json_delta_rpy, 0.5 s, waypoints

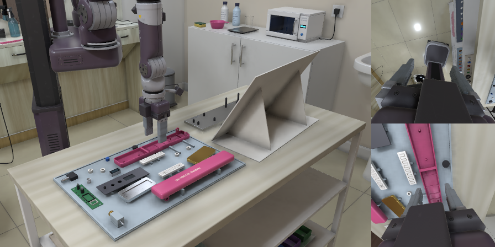R 173 -449 56, 0 1 -100, -39 92 1, 58. L 333 107 236, 0 0 -100, 0 -100 0, 94. Base. Camera -70 -1414 572, 30 85 -43, 94 -34 0

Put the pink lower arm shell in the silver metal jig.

{"right": {"position": {"x": 3.5, "y": -1.7, "z": -32.5}, "rotation": {"roll": -0.4, "pitch": -0.4, "yaw": 0.0}}, "left": {"position": {"x": 0.0, "y": 0.3, "z": 0.0}, "rotation": {"roll": -0.1, "pitch": 0.0, "yaw": 0.0}}}
